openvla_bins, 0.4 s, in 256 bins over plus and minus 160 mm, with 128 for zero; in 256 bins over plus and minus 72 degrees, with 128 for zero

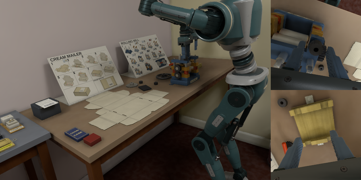R 451 -333 1686, 10 93 34, 73 16 -66, 54. L 314 -213 1313, 11 94 33, -62 32 -71, 41. Base. Camera 471, -10 -93 -34

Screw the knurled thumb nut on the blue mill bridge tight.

128 128 128 128 128 128 125 128 132 130 128 128 128 95 128 128 128
